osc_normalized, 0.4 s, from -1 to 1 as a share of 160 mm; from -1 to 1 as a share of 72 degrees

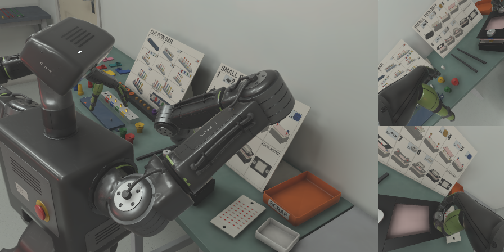R 395 -85 907, 5 -2 -100, 91 -42 5, 20, tips 17 30 123, 23 65 125, 6 64 124, -10 41 57, -21 41 52. L 383 332 961, 1 0 -100, -91 42 -1, 96, tips 15 12 123, 21 -106 124, 4 -106 125, -13 -107 122, -28 -104 102. Base. Camera -315 -624 1563, 66 56 -50, 67 -74 5

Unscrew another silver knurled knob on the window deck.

[0.006, 0.002, 0.027, 0.009, 0.042, 0.331, 0.90, -0.006, -0.003, 0.003, 0.000, 0.000, 0.000, 0.000, 0.000, 0.000, 0.002, 0.011, -0.003, -0.003, 0.008, -0.007, 0.003, -0.002, -0.001, 0.000, 0.000, 0.000, -1.00, 0.000, 0.000, 0.000, 0.000, 0.000, 0.000, 0.000, 0.000, 0.000, 0.000, 0.000, 0.000, 0.000, 0.000, 0.000, 0.000, 0.000, 0.000]
